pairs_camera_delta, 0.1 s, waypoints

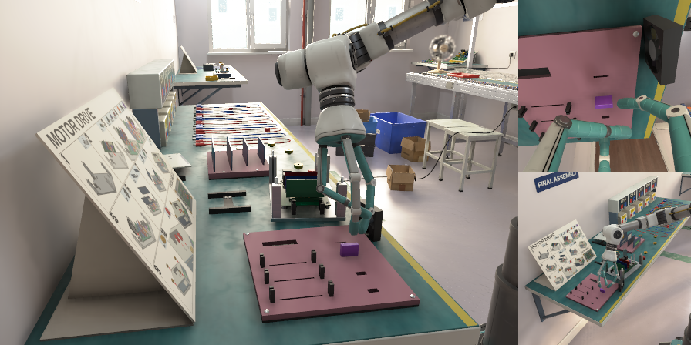R 148 91 674, 6 99 -14, 88 -12 -45, 45, tips 0 33 176, 24 14 200, -23 13 200. Base. Camera 361, -1 -95 -32

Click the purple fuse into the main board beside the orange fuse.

position x=+0 y=+0 z=-3 rotation rx=+8.3 ry=-57.1 rz=+3.2 grip=-1 thumb thumb_x=+0 thumb_y=+0 thumb_z=+0 index index_x=+0 index_y=+0 index_z=+0 middle middle_x=+0 middle_y=+0 middle_z=+0 | base forward=+0 left=+0 turn_left=+0.0
